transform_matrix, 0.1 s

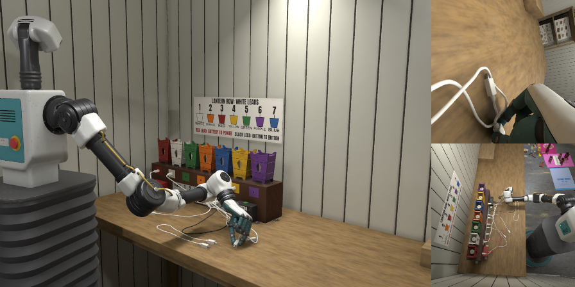R 290 -611 15, -50 -2 -87, 4 -100 0, 0, tips 15 35 124, 16 57 125, 7 44 67, -9 40 59, -21 40 53. Base. Camera -845 -1107 530, 88 45 -14, 46 -89 0
matrix: 0.866 0.044 -0.499 0.290 0.037 -0.999 -0.024 -0.611 -0.499 0.002 -0.866 0.015; gripper: 0.000; thumb: 0.015 0.035 0.124; index: 0.016 0.057 0.125; middle: 0.007 0.044 0.067; ring: -0.009 0.040 0.059; little: -0.021 0.040 0.053
base: 0.000 0.000 0.000

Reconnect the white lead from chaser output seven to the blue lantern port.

matrix: 0.866 0.044 -0.498 0.291 0.037 -0.999 -0.024 -0.611 -0.499 0.002 -0.867 0.022; gripper: 0.001; thumb: 0.018 0.055 0.116; index: 0.020 0.037 0.117; middle: 0.007 0.044 0.065; ring: -0.010 0.041 0.057; little: -0.021 0.040 0.052
